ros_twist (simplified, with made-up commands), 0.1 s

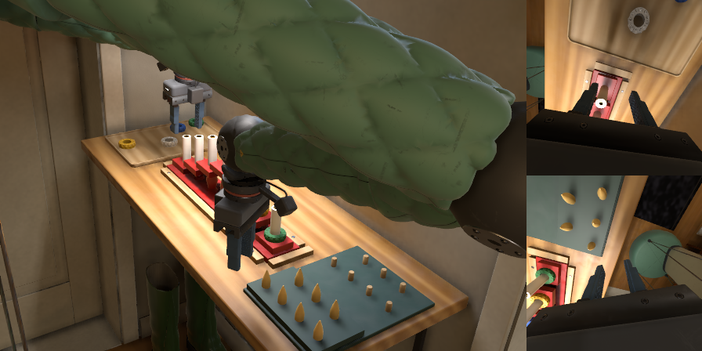R 453 -291 106, -1 0 -100, -97 -23 1, 35. L 770 157 113, 1 6 -100, 97 -24 0, 56. Base. Camera -169 -800 684, 71 53 -47, 62 -78 5

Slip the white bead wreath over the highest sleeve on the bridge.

right_twist: {linear: {x: 0.000, y: 0.000, z: 0.000}, angular: {x: 0.00, y: 0.00, z: 0.00}}
right_gripper: {position: 0.035}
left_twist: {linear: {x: 0.089, y: 0.200, z: -0.096}, angular: {x: -0.12, y: 0.05, z: -0.12}}
left_gripper: {position: 0.056}
cmd_vel: {linear: {x: 0.000, y: 0.000}, angular: {z: 0.00}}
